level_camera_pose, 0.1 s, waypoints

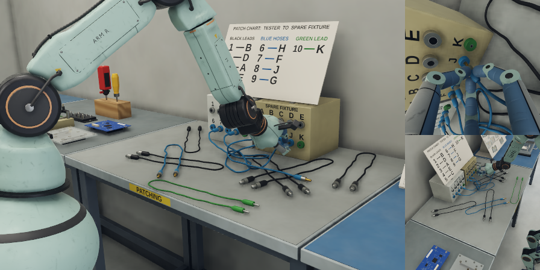R 217 358 1202, 55 53 65, -49 83 -26, 7, tips 0 -11 146, 11 3 144, -11 3 144. Base. Camera 415, -1 26 97, 100 4 0
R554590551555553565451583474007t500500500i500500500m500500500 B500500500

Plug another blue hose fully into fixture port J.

R555590552555553565451583474000t500502500i486498493m514496493 B499500500
